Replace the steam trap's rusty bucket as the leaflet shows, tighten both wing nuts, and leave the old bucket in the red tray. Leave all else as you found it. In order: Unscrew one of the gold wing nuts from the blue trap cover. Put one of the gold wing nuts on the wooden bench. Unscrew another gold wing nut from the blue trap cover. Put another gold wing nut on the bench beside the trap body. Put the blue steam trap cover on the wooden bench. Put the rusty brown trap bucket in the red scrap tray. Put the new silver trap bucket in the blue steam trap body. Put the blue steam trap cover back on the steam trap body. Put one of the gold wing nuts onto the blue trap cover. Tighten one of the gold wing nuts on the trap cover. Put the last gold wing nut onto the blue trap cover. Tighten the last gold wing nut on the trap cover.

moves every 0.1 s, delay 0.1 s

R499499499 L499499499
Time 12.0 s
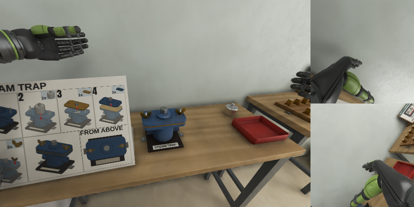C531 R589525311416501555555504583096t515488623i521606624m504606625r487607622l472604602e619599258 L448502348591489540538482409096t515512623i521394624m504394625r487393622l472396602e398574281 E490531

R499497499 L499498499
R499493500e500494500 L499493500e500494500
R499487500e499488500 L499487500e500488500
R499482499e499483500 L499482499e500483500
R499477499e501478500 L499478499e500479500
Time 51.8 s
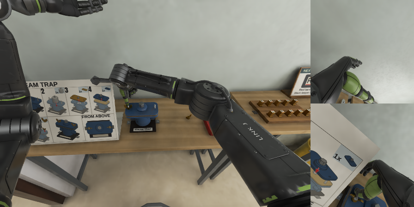C543 R466602366500600500492500600046t515516624i524577625m506578625r490540566l478539560e540555310 L466496356596489526524482405096t515512623i521394624m504394625r487393622l472396602e408568297 E498543

R493498488
R495499484
R501499481
R510500482t502494500
R517499488
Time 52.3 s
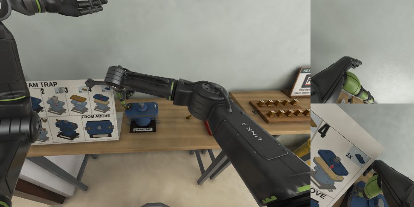C543 R463602360500600500492500600042t515520624i524577625m506578625r490540566l478539560e540555310 L466496356596489526524482405096t515512623i521394624m504394625r487393622l472396602e408568296 E498543

R520499495t499493500
R520499503t497495500
R517499509
R512499514t495499500
R507498517t495502500
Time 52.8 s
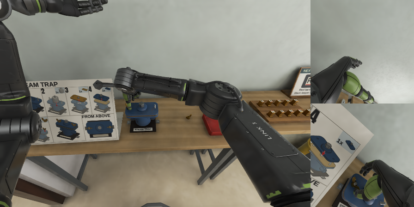C543 R471602360500600500492500600051t518512624i524577625m506578625r490540566l478539560e549556312 L466496356596489526524482405096t515512623i521394624m504394625r487393622l472396602e408568297 E498543

R499498517t495504500
R491498515t498506500
R485498509t501506500e480496496
R482498503t505505500
R482498496
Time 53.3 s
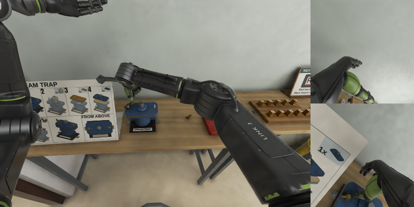C543 R469602368500600500492500600047t511515624i524577625m506578625r490540566l478539560e543556311 L466497356596489526524482405096t515512623i521394624m504394625r487393622l472396602e407568296 E498543

R485499490t503500500
R491498485
R497499482
R503499482
R509499482
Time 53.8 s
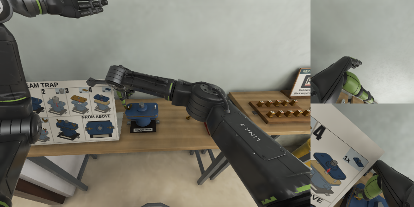C543 R463602363500600500492500600045t515518624i524577625m506578625r490540566l478539560e538556310 L466497356596489526524482405096t515512623i521394624m504394625r487393622l472396602e408569296 E498543

R514499486t499496501
R518499492t498495501
R520499500t497495500e516498503
R519499507t496496500
R514498513
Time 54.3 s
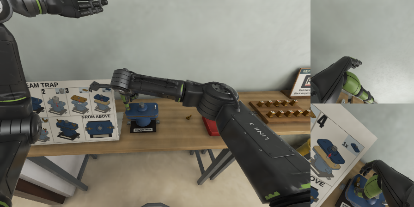C543 R469602358500600500492500600045t518517625i524577625m506578625r490540566l478539560e547556311 L466497356596489526524482405096t515512623i521394624m504394625r487393622l472396602e408569297 E498543

R508498517t495500500
R501498518
R494498516t498504499
R487498511t502505500
R483499505t504505500
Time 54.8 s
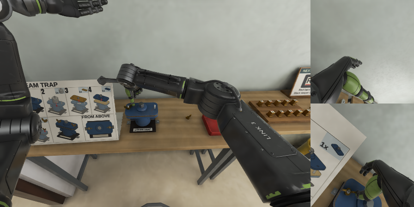C543 R472602367500600500492500600050t510512624i524577625m506578625r490540566l478539560e546556311 L466497356596489526524482405096t515512623i521394624m504394625r487393622l472396602e408568297 E498543

R482498498t503502500
R484498492
R489498487
R495499483
R502499481
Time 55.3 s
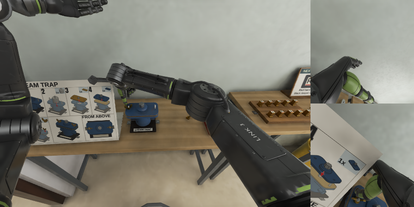C543 R463601365500600500492500600046t514517624i524577625m506578625r490540566l478539560e538556309 L466497356596489526524482405096t515512623i521394624m504394625r487393622l472396602e408568297 E498543

R507499482e511497503
R513499485t501495501
R517499490t500494501
R520499497t498493501
R520499505
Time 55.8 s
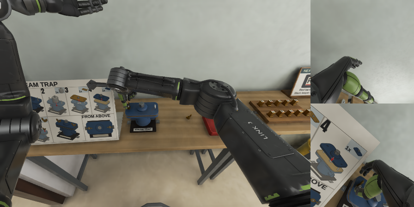C543 R467601358500600500492500600044t518518624i524577625m506578625r490540566l478539560e545555311 L466496356596489526524482405096t515512623i521394624m504394625r487393622l472396602e408568297 E498543

R517499512t495496500
R511499516
R503498518t495502499
R495498517t498505499
R488498512t501506500
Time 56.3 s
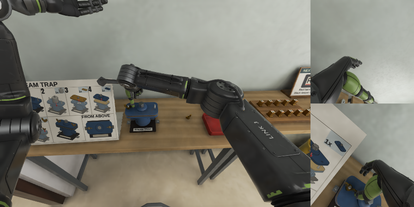C543 R473601364500600500492500600052t512511625i524577625m506578625r490540566l478539560e548555312 L466496356596489526524482405096t515512623i521394624m504394625r487393622l472396602e408568297 E498543

R485498507t502504500
R484498501t502502500
R484498495t502500500
R487498488
R493499484
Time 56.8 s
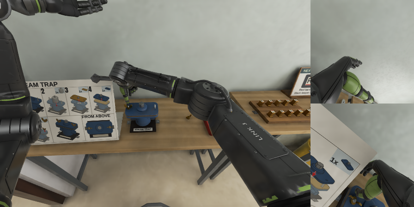C543 R465601367500600500492500600046t514517624i524577625m506578625r490540566l478539560e538555310 L466496356596489526524482405096t515512623i521394624m504394625r487393622l472396602e408568297 E498543

R499499481
R505499480e509498503
R511499483
R516499488t500494501
R519499496t499493501
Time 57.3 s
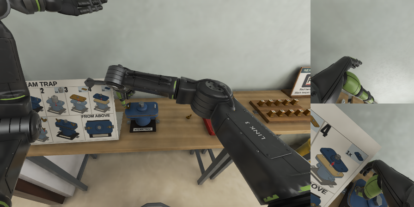C543 R465600359500600500492500600042t517520624i524577625m506578625r490540566l478539560e542554310 L466496356596489526524482405096t515512623i521394624m504394625r487393622l472396602e408567297 E498543

R519500503t497494500
R513500506t496496500
R507499507
R503499505t495501500
Rt495503499
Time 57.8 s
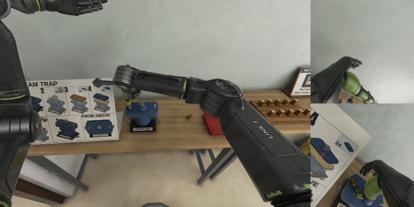C543 R471600360500600500492500600051t517512625i524577625m506578625r490540566l478539560e548554312 L466496356596489526524482405096t515512623i521394624m504394625r487393622l472396602e408567297 E498543

Rt495504499
Rt496505499
Rt497506500
R504498504t498506500
R505498508t498506500
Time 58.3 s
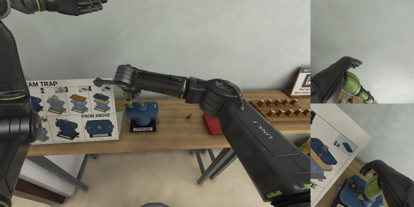C543 R471600360500600500492500600050t514513624i524577625m506578625r490540566l478539560e548554312 L466496356596489526524482405096t515512623i521394624m504394625r487393622l472396602e408567297 E498543

R504499513
R500499516t499506499
R493499514t501506499
R485499508
R482498500t503500500
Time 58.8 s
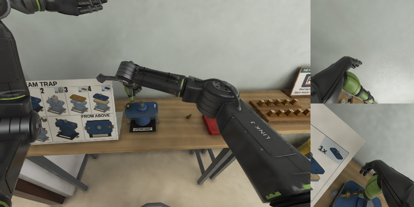C543 R471600367500600500492500600043t512519624i524577625m506578625r490540566l478539560e544555311 L466496356596489526524482405096t515512623i521394624m504394625r487393622l472396602e408567297 E498543

R483498494t502497501
R488498488
R493499484t501497501
R499499481
R505499481
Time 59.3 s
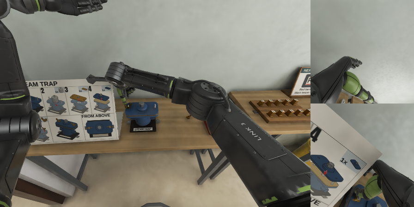C543 R463600364500600500492500600046t515517624i524577625m506578625r490540566l478539560e538555310 L466496356596489526524482405096t515512623i521394624m504394625r487393622l472396602e408567297 E498543

R511499484e516497503
R516499488t499496500e516498504
R519499496t498495500e517499503
R519499502e515503502
R514498507t496496499e509500501
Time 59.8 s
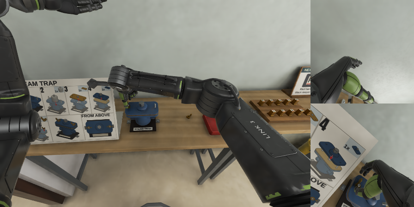C543 R468599358500600500492500600045t518518625i524577625m506578625r490540566l478539560e546554311 L466495356596489526524482405096t515512623i521394624m504394625r487393622l472396602e408567297 E498543

R507500507t495498499
R503499505t495500499
Rt495502500
Rt496504500
Rt497505500
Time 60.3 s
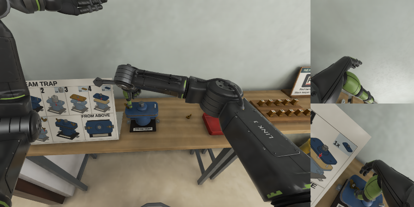C543 R471600360500600500492500600051t515512624i524577625m506578625r490540566l478539560e548554312 L466496356596489526524482405096t515512623i521394624m504394625r487393622l472396602e408567297 E498543

R502499501t498506500
R503499504t498506500
R505499508t498506500
R504499512
R500499515t499506499
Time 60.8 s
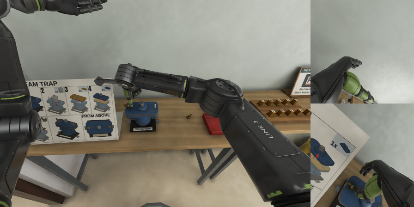C543 R472600362500600500492500600048t513514625i524577625m506578625r490540566l478539560e548554312 L466495356596489526524482405096t515512623i521394624m504394625r487393622l472396602e408567297 E498543

R492499513t501505499
R485499508t503504500
R482498501t503500500
R483498494t502497501
R487498488
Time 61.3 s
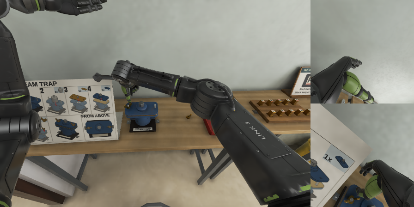C543 R467600368500600500492501600042t513520624i524577625m506578625r490540566l478539560e540554310 L466496356596489526524482405096t515512623i521394624m504394625r487393622l472396602e408567297 E498543

R492499484
R499499482
R506499481
R512499484t500498500
R516499488e516498504
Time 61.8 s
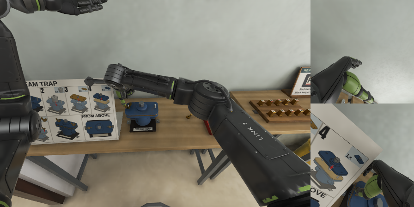C543 R464600360500600500492500600042t515521624i524577625m506578625r490540566l478539560e540555310 L466496356596489526524482405096t515512623i521394624m504394625r487393622l472396602e408567297 E498543

R519499495t498494500
R519499502
R513498507t496496500
R506499508
Rt496500499
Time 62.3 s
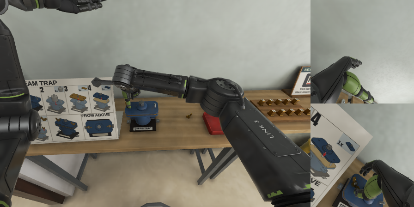C543 R471599359500600500492500600049t517514625i524577625m506578625r490540566l478539560e548553312 L466494356596489526524482405096t515512623i521394624m504394625r487393622l472396602e408566297 E498543

Rt496502499
R502498500t496504499
Rt496505500
R502498501t496505500
R504499504t497506500e499497500
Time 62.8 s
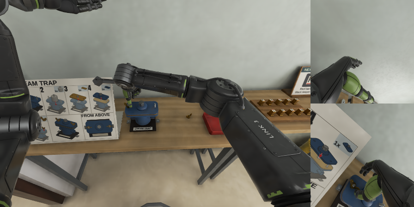C543 R471599360500600500492500600050t515513624i524577625m506578625r490540566l478539560e548554312 L466495356596489526524482405096t515512623i521394624m504394625r487393622l472396602e408566297 E498543

R505499508
R504499513t499506500
R500501514t501502500
R492498512t503499500
R486498508
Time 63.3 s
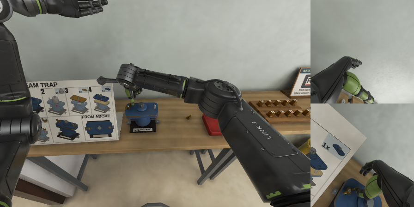C543 R472601366500600500492500600044t512519624i524577625m506578625r490540566l478539560e547555311 L466497356596489526524482405096t515512623i521394624m504394625r487393622l472396602e408568296 E498543

R483498501t502498500
R483498495
R487498488
R492499484
R499499481
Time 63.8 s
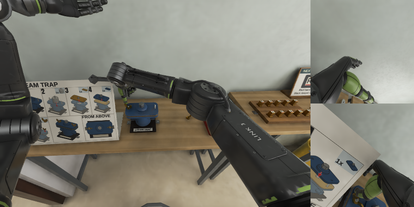C543 R464601366501600500492500600046t515517624i524577625m506578625r490540566l478539560e538555310 L466497356596489526524482405096t515512623i521394624m504394625r487393622l472396602e408568297 E498543

R505499481
R512499485e516499503
R516499489e519497503
R518498496
R518499502
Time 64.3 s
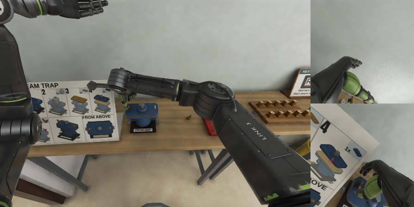C543 R466602358500600500492500600046t515516624i524577625m506578625r490540566l478539560e544556311 L466497356596489526524482405096t515512623i521394624m504394625r487393622l472396602e408569296 E498543

R511499506
R504499506
hold
R501498501
hold
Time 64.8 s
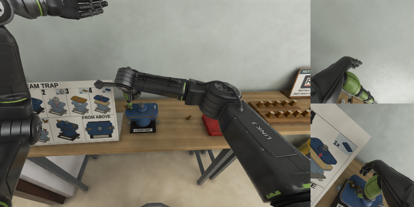C543 R471602360500600500492500600046t515516624i524577625m506578625r490540566l478539560e548556311 L466498356596489526524482405096t515512623i521394624m504394625r487393622l472396602e408569296 E498543

hold
R497500491t500505500i500495500m500495500
R493502484
R493505484i500495500m500495500
R496505489t500504500i500495500m500495500
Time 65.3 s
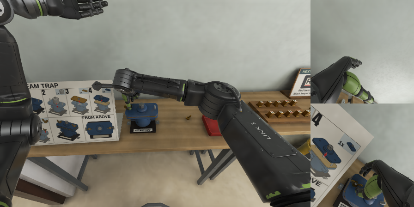C543 R469603357500600500492500600040t515519624i524574625m506574625r490540566l478539560e547556311 L466498356596489526524482405096t515512623i521394624m504394625r487393622l472396602e408569296 E498543

R498503494t500504500i500495500m500495500
Ri500495500m500495500
Rt500504500i500495500m500495500
Rt500504500i500495500m500495500
Rt500504500i500495500m500495500
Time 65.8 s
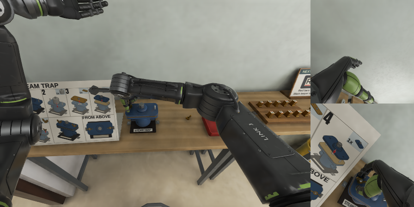C543 R468604355500600500492500600027t515524624i524567625m506567625r490540566l478539560e546557311 L466498356596489526524482405096t515512623i521394624m504394625r487393622l472396602e408569296 E498543

Rt500504500i500495500m500495500
Rt500504500i500495500m500495500
Rt500504500i500495500m500495500
Rt499504500i500494500m500495500
Rt499505500i500494500m500495500
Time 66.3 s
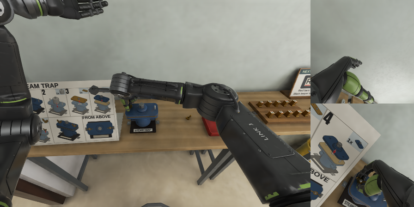C543 R468604355500600500492500600014t516530624i524559626m506559625r490540566l478539560e546557311 L466498356596489526524482405096t515512623i521394624m504394625r487393622l472396602e408569296 E498543

Rt500503499i500498499m500499499
Rt501508498i499497498m500497498r500500499l501500498
Rt502512496i498495498m500495497r500500497l501500497
Rt502514496i498494498m499494497
Ri499493498m499493497r500500497l501500497
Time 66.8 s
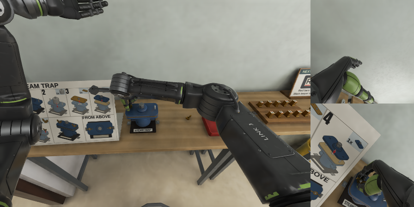C543 R468604355500600500492500600011t515532624i524557625m507558625r490540565l479539559e546557311 L466498356596489526524482405096t515512623i521394624m504394625r487393622l472396602e408569296 E498543

Rr500500497
Rt501509498i499495498m500495498l501500497
R501494499500499500500r500500497
R501488499l500500498
R501485499500498501500r500501497l500500498
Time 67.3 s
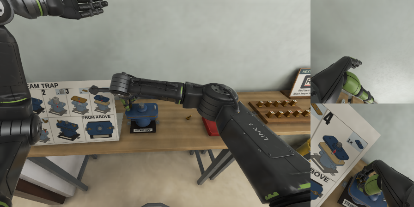C543 R468604355500600500491500600010t515532624i524557625m506557625r490540561l480539555e546557311 L466498356596489526524482405096t515512623i521394624m504394625r487393622l472396602e408569296 E498543

R501486499500497501500
R502485499500497500500
R503484499500498500500t501510497i499494498r499501498l500501499
R511483499500498500500t501511497
R521484500
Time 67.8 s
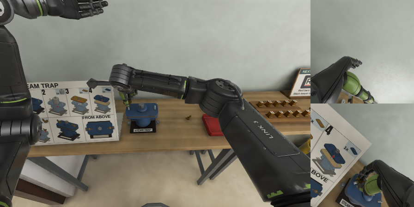C543 R468596355500600500487500599010t515532625i524557625m506557625r490541558l479539552e548554311 L466498356596489526524482405096t515512623i521394624m504394625r487393622l472396602e408569296 E498543

R537490501500498500500m500495498r500501499l500501499e535496501
R549498501500497500500e548499500
R555501501t502512496i498493498r500501499l500501499e552502496
R555502501500498500500r500501499e553505492
R553502501500497500500t502513496m500494498l500501500e549505489
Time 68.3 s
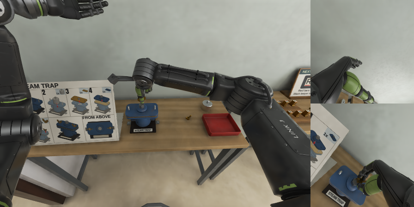C543 R489593356500600500484500599009t515533624i524557625m506557625r490542556l478541551e568552311 L466498356596489526524482405096t515512623i521394624m504394625r487393622l472396602e408569296 E498543

R553503501500497500500e547505486
R551508501500497500500i498492497e545508483
R547517501e540509482
R531531500499499500500
R515544500
